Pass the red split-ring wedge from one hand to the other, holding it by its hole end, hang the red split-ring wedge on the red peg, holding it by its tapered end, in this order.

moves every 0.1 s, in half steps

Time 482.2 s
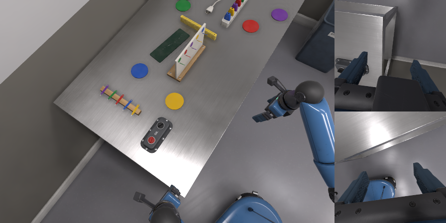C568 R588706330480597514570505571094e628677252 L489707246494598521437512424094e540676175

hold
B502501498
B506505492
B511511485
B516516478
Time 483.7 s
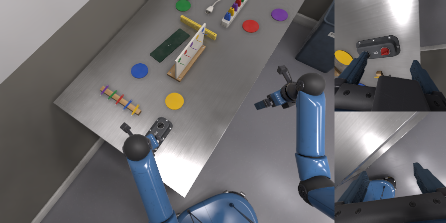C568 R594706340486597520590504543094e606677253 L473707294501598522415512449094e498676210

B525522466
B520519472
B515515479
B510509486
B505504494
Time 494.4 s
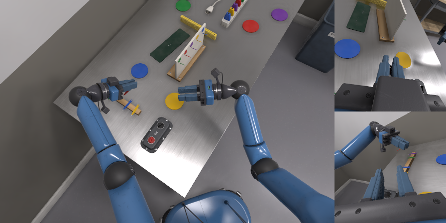C568 R502691343400508498500527596029e584713272 L459697359576545547561477424009e454676263

R497504502495496511500 L581442476507522468500
R494504502495498511500 L581448476506522469500
R490504500494498512500 L581454476506522469500
R489502498494496512500 L581458476506522469500
R487500499495496511500 L576464477506522469500
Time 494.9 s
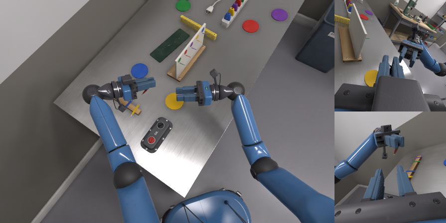C568 R500692343400497494494532595029e583712272 L481684353593519531536468413009e461682263

R486500500496498508500 L572470477506522469500
R487498499496498508500 L565476477506522469500
R489498498497498507500 L557482480507520471500
R492498498 L543488485506516477500
R494498499499500503500 L525492490503510483500
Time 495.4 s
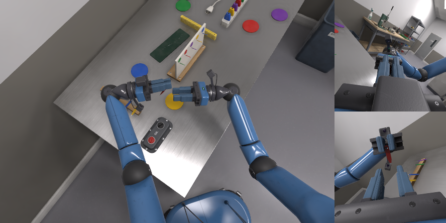C568 R497692343401492493491534594029e582712273 L496678348599493515511466407009e467683265

R497498499 L511496495
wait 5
R502498499
hold
hold
hold
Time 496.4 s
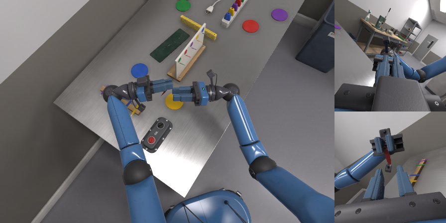C568 R497692343401491493490534594029e582712273 L497678348599491514510466406009e468683265

R484500499
R468500496
R457498493
R453498496502502499500
R464498498
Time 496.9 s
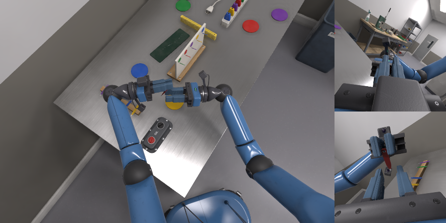C568 R488692342401491493491533594029e578710273 L497678348599491514510466406009e468683265

R479498498
R492498498501500502500
hold
hold
R500500500500500500471
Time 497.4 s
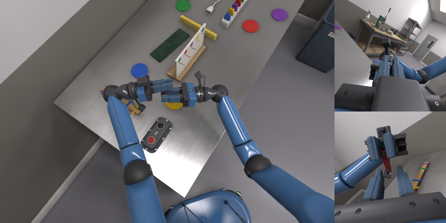C568 R485692342401491494491533594029e576710274 L497678348599491514510466406009e468683265

hold
R500498500
hold
hold
L502498499500502500500
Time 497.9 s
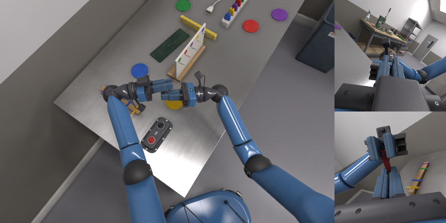C568 R485692342401491493491533594006e576710274 L497678348599491514510466406009e468683265

hold
hold
L500500500500500500519
hold
hold
hold
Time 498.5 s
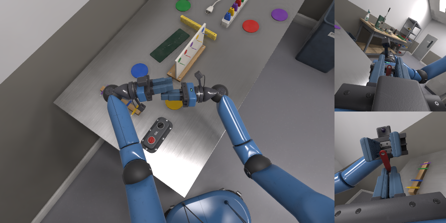C568 R485692342401491493491533594006e576710274 L497678348599491513509466406028e468683265

hold
hold
L499500498
L483502497501496502500
R503500501500502500500 L464504493501492504500
R508504509501504494500 L440512490498488511500
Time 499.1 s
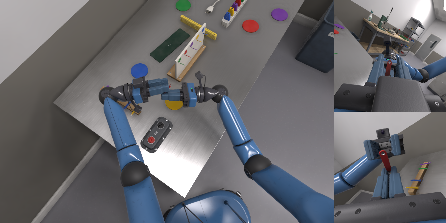C568 R485692342401491494491533594006e576710274 L493679347598493516513467407028e466684264

R521508520502508489500 L426522488495484521500
R541514538503514483500 L432526486492484527500
R558520552505518475500 L448526485490486528500
R568520560505520472500 L460526488490486528500
R570520563505520472500 L468526488490486531500
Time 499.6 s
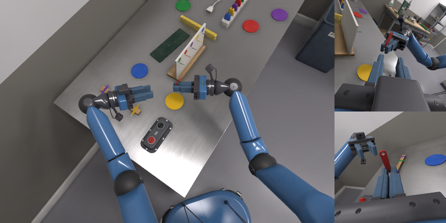C568 R500697355401512510513529595006e581710276 L476687344593521531537466413028e460689257

R570522566505520472500 L472526488490486531500
R567520566505522472500 L472524488490486528500
R562522562505522472500 L474526487489484527500
R555522562507520471500 L476526487488484525500
R544522560507520471500 L483522490492486520500
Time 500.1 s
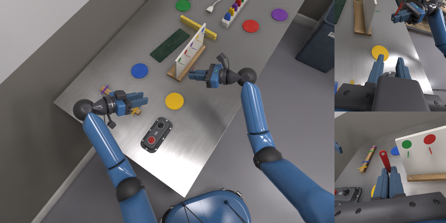C568 R515702371410534527535518592006e585707281 L469693340580545539555469423028e460694253

R533522558505522472500 L490514492495490513500
R515522553505522472500
R499522547506520474500 L499500498498500501500
R489516534505516479500
R488512521503510486500
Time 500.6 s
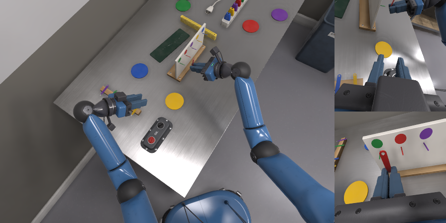C568 R518709386428553545554502584006e582702285 L467695339575551542561471426028e461696251

R491504508503506493500
hold
R499500498500500500500
hold
L500500500
hold
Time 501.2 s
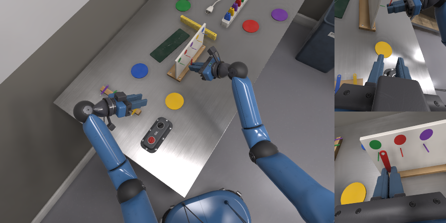C568 R517709386430554547556500583006e580702286 L468695339575551541561471426028e461696251

R504504502499500498500
R510514508498500497500
R517526515497500495500
R522538521494502492500
R516538523494502492500
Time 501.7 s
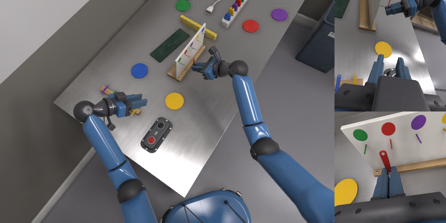C568 R521716390433559545556501583006e581700288 L468695339575551541561471426028e461696251

R503530522497500492500
R495518518498500494500
R492506510
R493502505
hold
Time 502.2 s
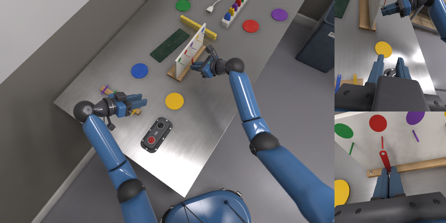C568 R520720394435561544556500583006e580696292 L468695339575551541561471426028e461696251

hold
hold
R497500499
R494498502
R493498505
R493500505
